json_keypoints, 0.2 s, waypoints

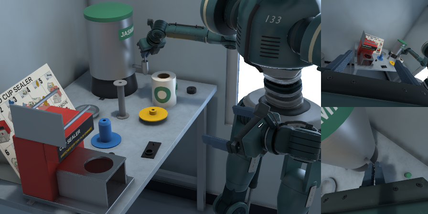R 14 -761 192, -5 -65 -76, -100 9 -1, 5. L 498 270 488, 18 -97 -14, -96 -21 19, 110. Base. Camera 1223 1045 1114, -51 -72 -48, -80 59 -3
{"right": {"points": [19.7, -683.0, 282.6, 26.4, -762.1, 191.7, 1.6, -759.9, 191.4]}, "left": {"points": [476.3, 386.4, 505.4, 435.8, 256.2, 500.2, 560.6, 283.2, 476.0]}, "base": [0.0, 0.0, 0.000]}

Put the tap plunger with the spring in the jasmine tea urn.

{"right": {"points": [20.0, -683.5, 278.7, 24.0, -762.0, 187.5, 4.1, -760.3, 187.3]}, "left": {"points": [476.3, 386.5, 505.3, 435.7, 256.3, 500.2, 560.6, 283.2, 476.0]}, "base": [-0.2, -0.1, 0.000]}
